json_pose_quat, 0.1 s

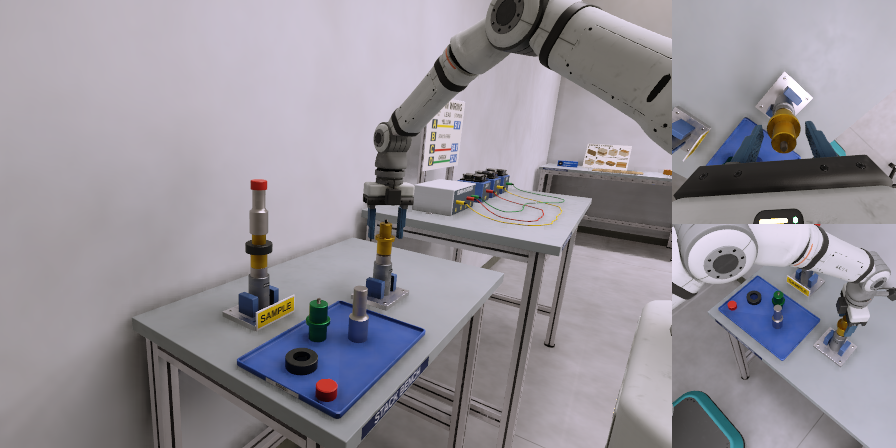R 674 -246 166, -1 0 -100, -63 -78 0, 60. Base. Camera 170 548 417, 62 -75 -24, -76 -65 5
{"arm": {"position": [0.674, -0.246, 0.166], "rotation": [0.000, 0.943, -0.333, -0.005], "gripper": 0.060}, "base": [0.000, 0.000, 0.000]}

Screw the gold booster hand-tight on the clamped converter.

{"arm": {"position": [0.675, -0.246, 0.164], "rotation": [0.001, 0.996, -0.094, -0.004]}}
